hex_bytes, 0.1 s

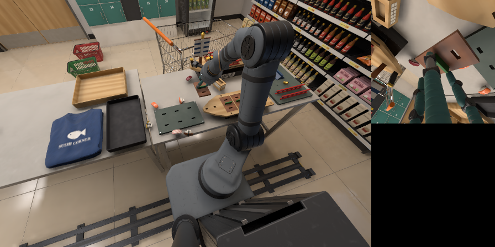R 103 575 657, -15 85 51, 23 53 -81, 58. Base. Camera 726, 0 85 53, 100 0 0

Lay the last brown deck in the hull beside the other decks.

91B87C7DA800800800DB0800800800
